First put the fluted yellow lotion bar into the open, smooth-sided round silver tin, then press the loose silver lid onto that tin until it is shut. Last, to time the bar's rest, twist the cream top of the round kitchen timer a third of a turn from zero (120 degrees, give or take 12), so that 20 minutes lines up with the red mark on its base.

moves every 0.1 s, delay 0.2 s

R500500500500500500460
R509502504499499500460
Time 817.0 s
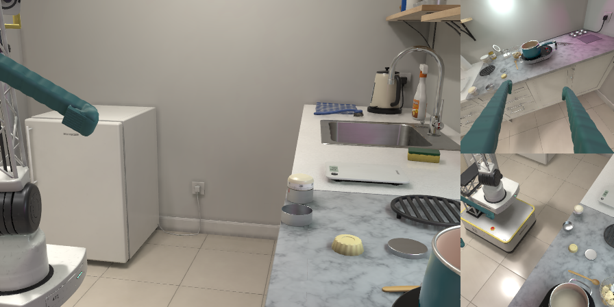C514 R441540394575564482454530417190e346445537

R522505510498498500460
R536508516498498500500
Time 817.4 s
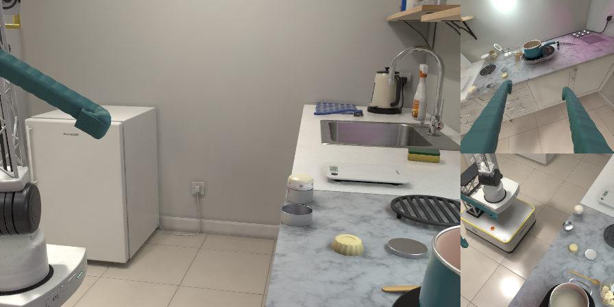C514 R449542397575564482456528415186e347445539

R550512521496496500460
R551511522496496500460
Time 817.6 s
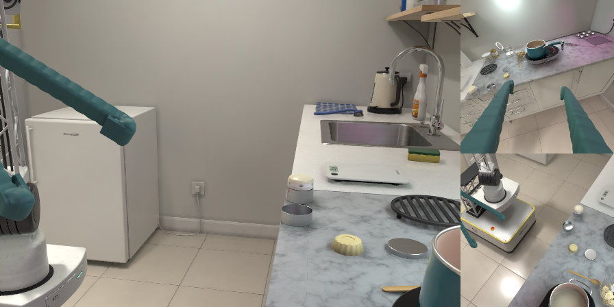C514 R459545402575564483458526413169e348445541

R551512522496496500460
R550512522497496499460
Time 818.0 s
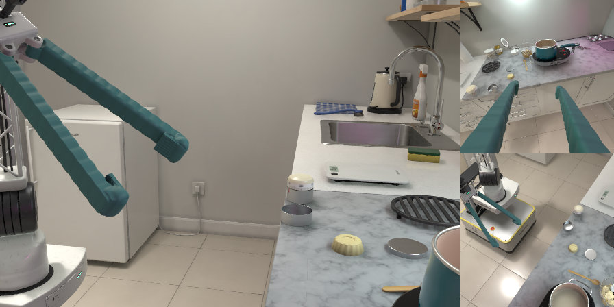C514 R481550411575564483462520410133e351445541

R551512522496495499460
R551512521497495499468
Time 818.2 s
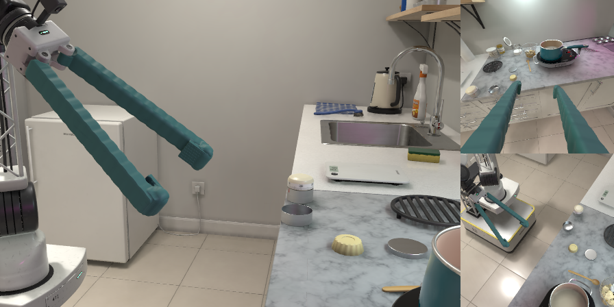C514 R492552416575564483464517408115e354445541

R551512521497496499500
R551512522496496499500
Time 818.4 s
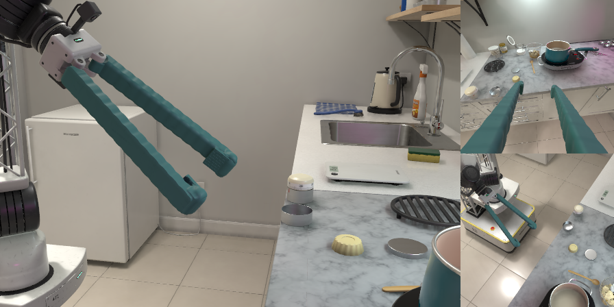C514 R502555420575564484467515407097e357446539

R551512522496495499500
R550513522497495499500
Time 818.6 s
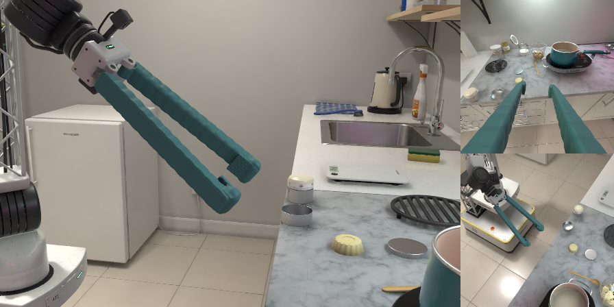C514 R513557425575564484469512406084e360446538

R550514522497495499500
R550516521496495499500
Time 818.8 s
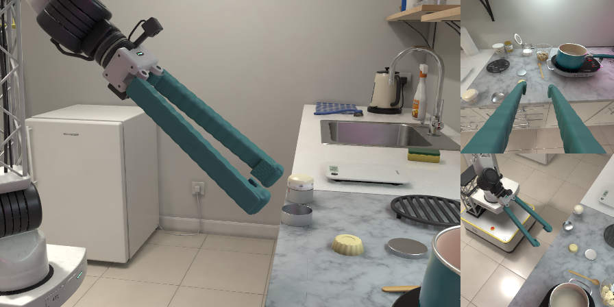C514 R524560429575564484472509404083e364447536

R550518521496495499500
R546520520496496499500
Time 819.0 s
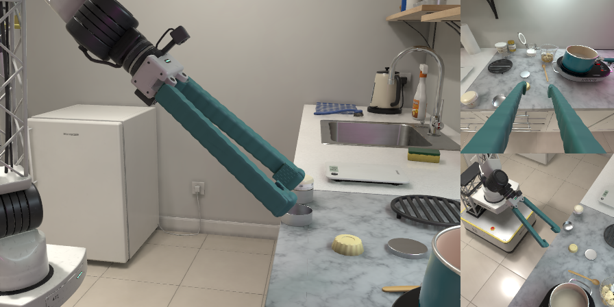C514 R535563434575564485475506403083e370448534

R542523518497496499500
R534523515498497499500
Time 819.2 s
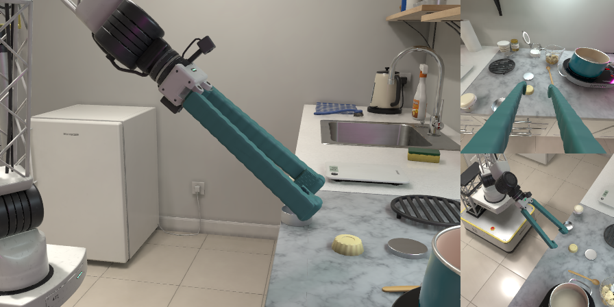C514 R547569439576564485478502402083e376449532

R527523510499498499500
R518519507499498499500
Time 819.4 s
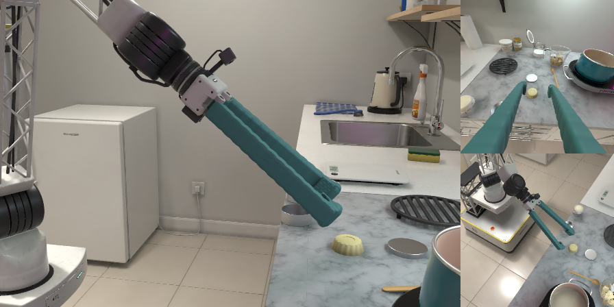C514 R552573442576564485480501402083e381451530

R512514505499498499500
R506507503
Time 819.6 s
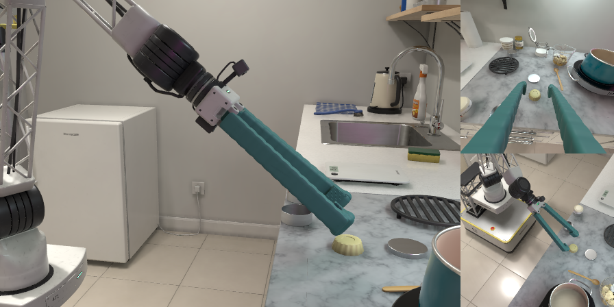C514 R557578443576563486481500402083e385452528

hold
hold
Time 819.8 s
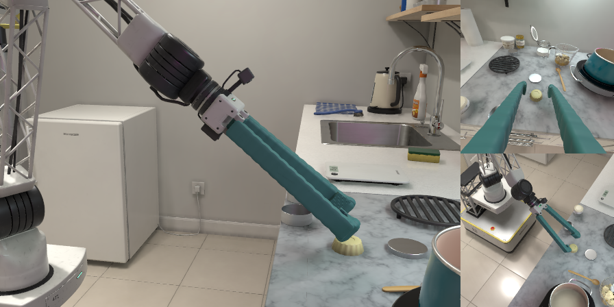C514 R558579444576563486482500402083e386452527

hold
R501501500500500500486
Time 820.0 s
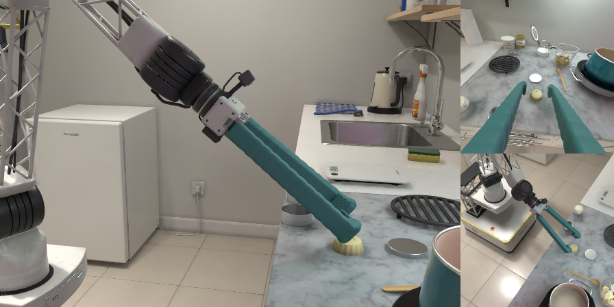C514 R558579444577563486482500402083e386452527

R504508499
R507516498
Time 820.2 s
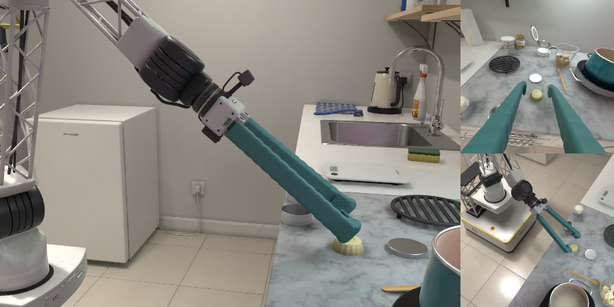C514 R558579444577563486482500402083e387452527

R507517498
R506513499
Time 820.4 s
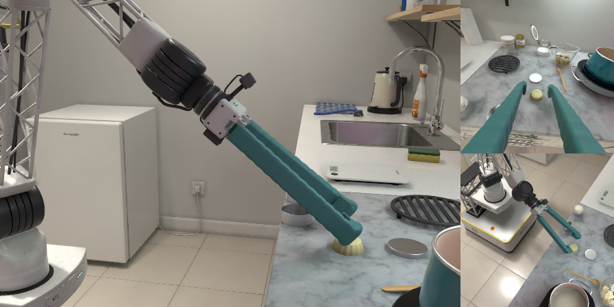C514 R560583443576563486482500402077e389453526

R503507499
hold
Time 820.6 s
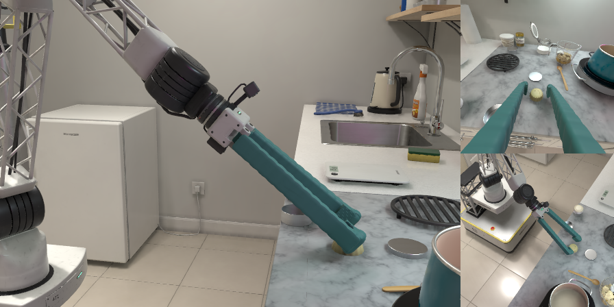C514 R561585443577563486482500402070e391454524

hold
R500500500500500500466
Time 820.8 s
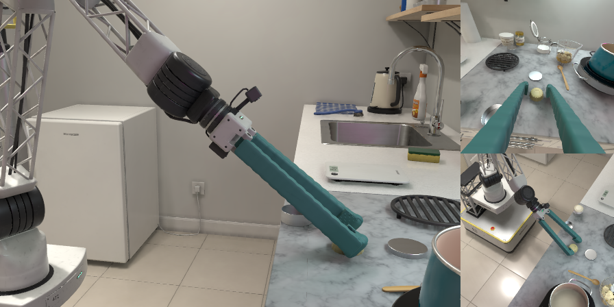C514 R561586443577563486482500402069e391454524

hold
hold
hold
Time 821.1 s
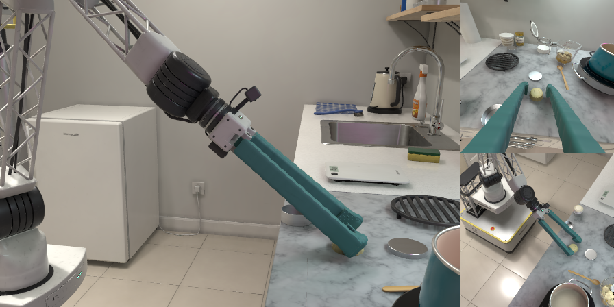C514 R561586443577563486482500402069e391454524

hold
hold
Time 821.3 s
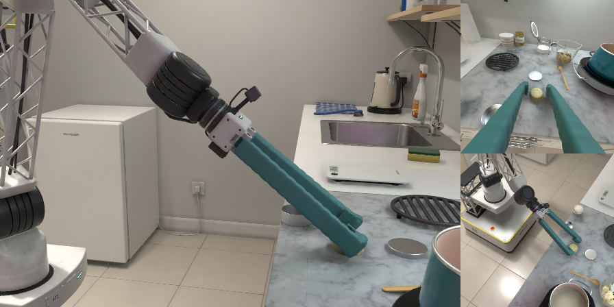C514 R561586443577563486482500402058e391454524

hold
hold
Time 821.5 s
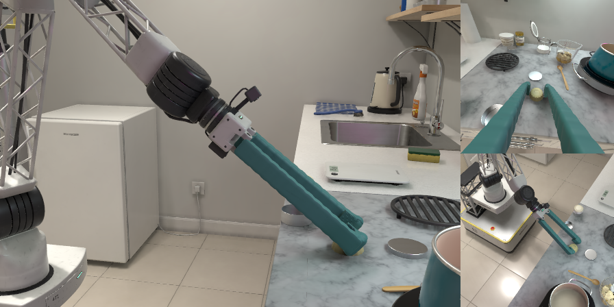C514 R561586443577563486482500402047e391454524

hold
hold
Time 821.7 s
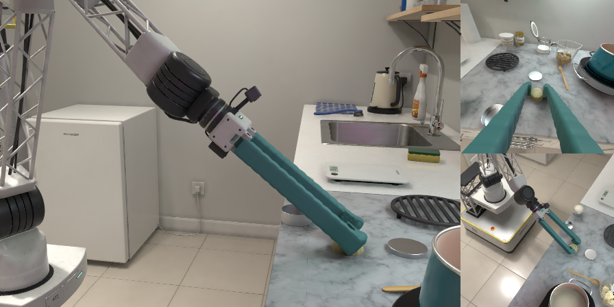C514 R561586443577563486482500402045e391454524

R498487504
R494474510
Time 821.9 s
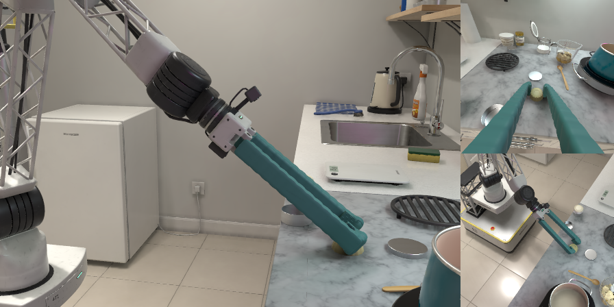C514 R561586443577563486482500402045e391454524

R487469522500499502500
R482476532501497504500
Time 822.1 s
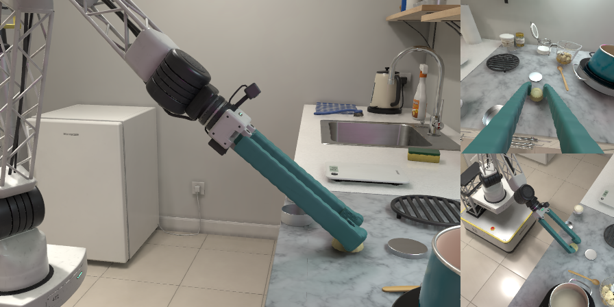C514 R559579446577563486482500402045e388453527

R478486540501496505500
R476497542501496506500
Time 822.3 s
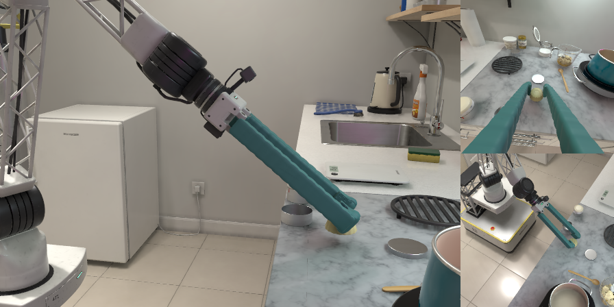C514 R556575451576564487483500401045e382451532

R477502540502496506500
R479502536502495506500
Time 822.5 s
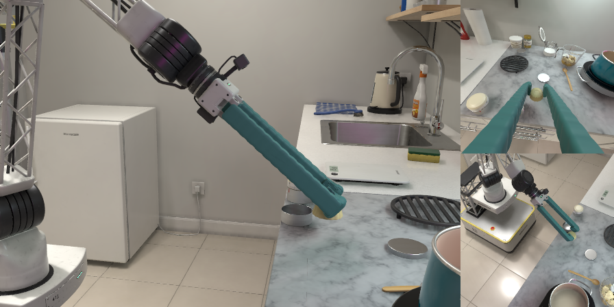C514 R551574460574567489486499401045e377449537

R483503530502496506500
R487502523501497504500
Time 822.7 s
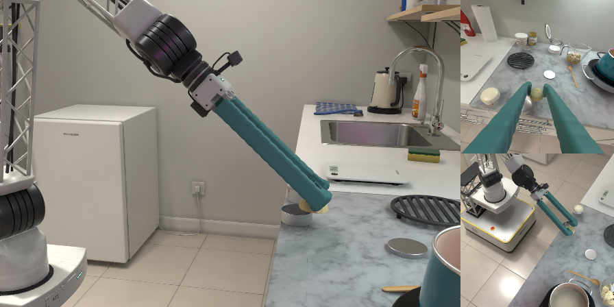C514 R547575468571569491488499401045e373447541

R491501517501497503500
R494500511501498502500
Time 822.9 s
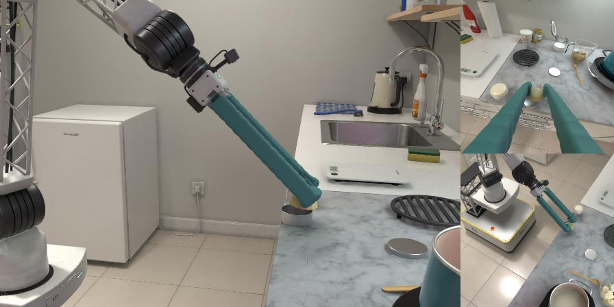C514 R544575473570571492490499401045e371447543

hold
hold
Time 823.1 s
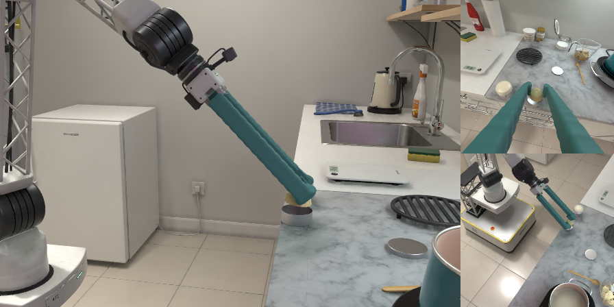C514 R542575476569572494491500400045e370447544

R500500500
hold
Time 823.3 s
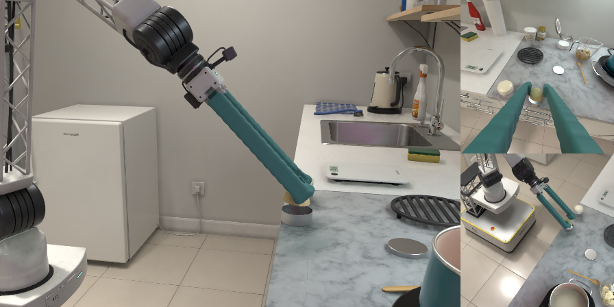C514 R542575476568573494492500400045e370447544

R500501500
R500506501
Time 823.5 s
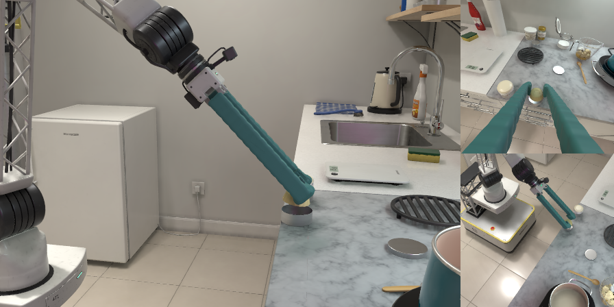C514 R542575476568573494492500400045e370447544

R500510501
R500510501500500499500
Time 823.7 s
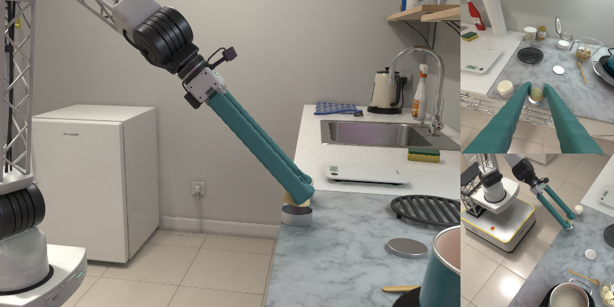C514 R542576476568573494492500400045e370447543

R500508500
R502505499
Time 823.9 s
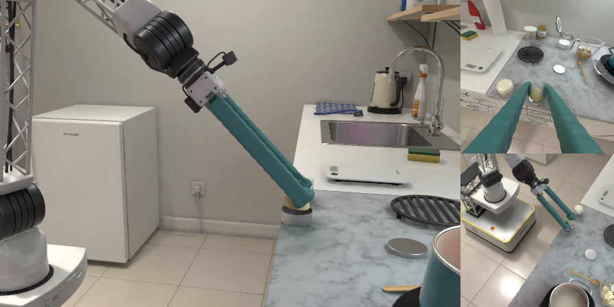C514 R542579476569572494492500400045e371447543

R504502500
R504501502500500497500
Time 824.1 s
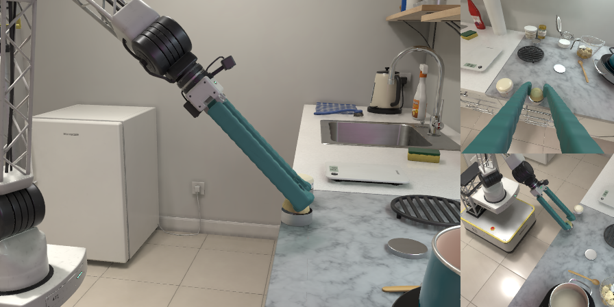C514 R542580476569572494492500400045e371447543

R500500501500500492500
R497502501499500490500
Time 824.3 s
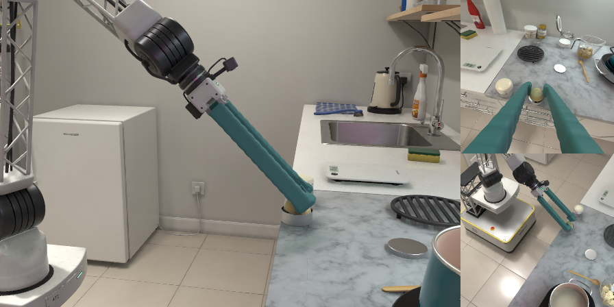C514 R544580477570571494492500400045e372447542

R496502499499500491515
R498503499499500495500
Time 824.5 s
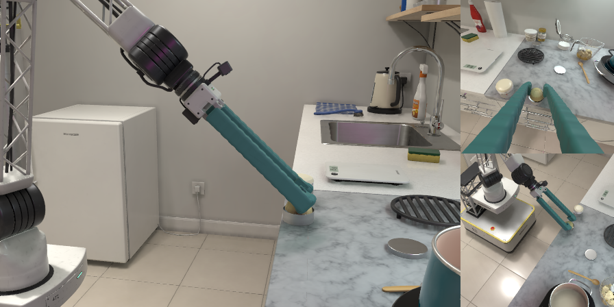C514 R543580477575566494492500400045e370447543

R499501498
hold
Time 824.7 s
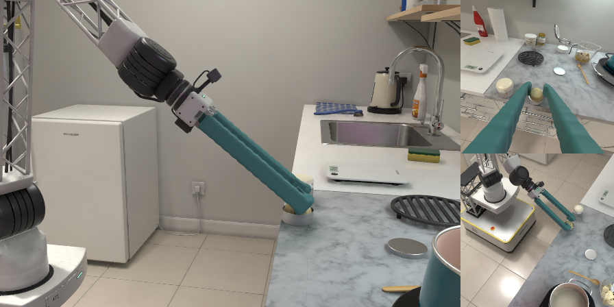C514 R542581476578562494492500400045e369447543

R500500500500500500500
hold
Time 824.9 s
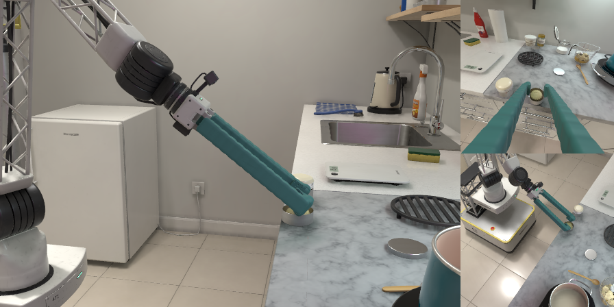C514 R542581476578562494492500400059e369447543

hold
hold
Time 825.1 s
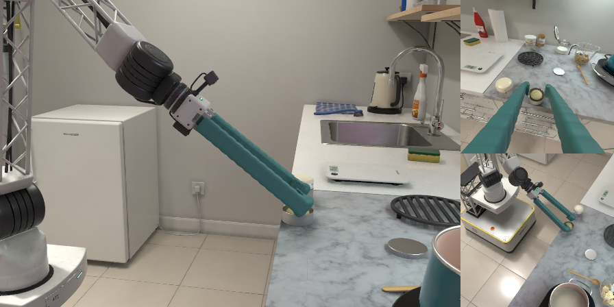C514 R542581476578562494492500400060e369447543

R508490493
R518483485500500500534
